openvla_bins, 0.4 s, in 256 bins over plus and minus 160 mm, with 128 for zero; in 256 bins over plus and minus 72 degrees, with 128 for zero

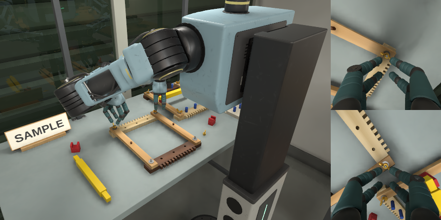R -28 -21 1166, -1 86 50, -6 -50 86, 13, tips 18 -15 131, 19 15 131, -19 16 131, -19 -15 131. L -211 38 1062, 0 86 51, -91 -21 35, 15, tips 18 16 131, 19 -15 131, -19 -15 131, -19 15 131. Base. Camera 641, 1 -86 -50

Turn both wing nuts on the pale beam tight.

127 138 135 128 126 126 30 128 128 128 128 128 128 128 128 128 128 128 128 127 140 134 128 126 126 32 128 128 128 128 128 128 128 128 128 128 128 128 128 128 128
